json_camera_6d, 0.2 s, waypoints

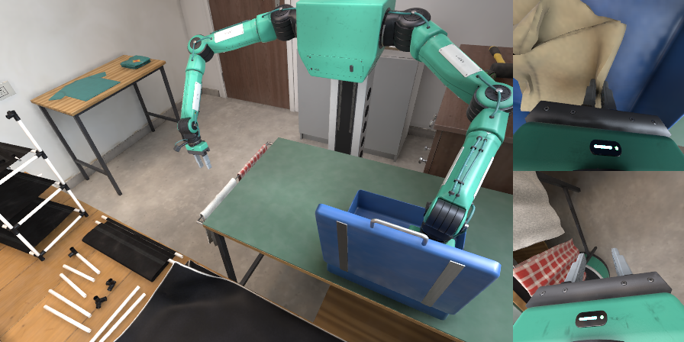R -247 -27 1486, 29 84 47, -74 -11 66, 51. L 461 262 891, 3 72 69, 88 30 -36, 10. Base. Camera 1610, -11 -75 -65
{"right": {"position": [-0.247, -0.027, 1.486], "rotation": [-0.602, 0.539, -0.589, -0.744, -0.112, 0.658], "gripper": 0.051}, "left": {"position": [0.461, 0.262, 0.891], "rotation": [0.469, -0.622, 0.627, 0.882, 0.303, -0.360], "gripper": 0.010}, "base": [0.000, 0.000, 0.000]}

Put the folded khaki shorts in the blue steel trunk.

{"right": {"position": [-0.247, -0.027, 1.486], "rotation": [-0.602, 0.539, -0.589, -0.744, -0.112, 0.659], "gripper": 0.051}, "left": {"position": [0.462, 0.262, 0.890], "rotation": [0.462, -0.624, 0.630, 0.886, 0.298, -0.355], "gripper": 0.007}, "base": [0.000, 0.000, 0.000]}
